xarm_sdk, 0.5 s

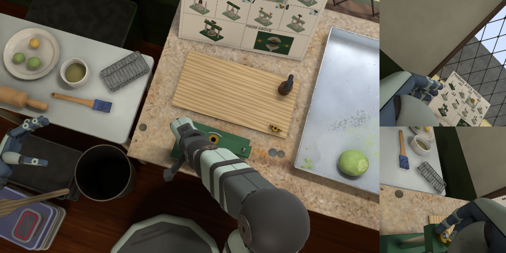R 422 -232 180, -7 -2 -100, 99 12 -7, 19, tips 13 14 105, 13 56 104, 6 36 62, -8 34 55. L 481 60 350, -13 -99 5, -98 14 12, 81, tips 13 10 103, 18 -89 104, 3 -89 105, -11 -90 102. Base. Camera 250 -194 1093, 21 -7 -98, -32 -95 0
right.set_servo_cartesian([422.0, -232.5, 179.6, -175.9, 0.8, 97.0])
right.set_gripper_position(202)
right.move_thumb(12.8, 14.4, 104.5)
right.move_index(13.1, 56.0, 104.2)
right.move_middle(5.5, 36.3, 61.8)
right.move_ring(-8.1, 33.8, 55.0)
left.set_servo_cartesian([481.1, 60.2, 349.9, 68.1, -82.5, 14.0])
left.set_gripper_position(850)
left.move_thumb(12.6, 10.3, 103.3)
left.move_index(17.8, -89.0, 104.3)
left.move_middle(3.3, -89.5, 105.3)
left.move_ring(-10.6, -90.1, 102.1)
base.move(0.0, 0.0, 0.0)

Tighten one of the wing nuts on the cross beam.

right.set_servo_cartesian([436.7, -258.4, 178.8, -175.9, 0.5, 97.2])
right.set_gripper_position(252)
right.move_thumb(12.9, 13.9, 104.5)
right.move_index(13.1, 66.7, 105.6)
right.move_middle(5.5, 36.4, 62.0)
right.move_ring(-8.1, 33.8, 55.1)
left.set_servo_cartesian([482.5, 60.1, 349.3, 68.4, -82.5, 13.7])
base.move(0.0, 0.2, 0.0)
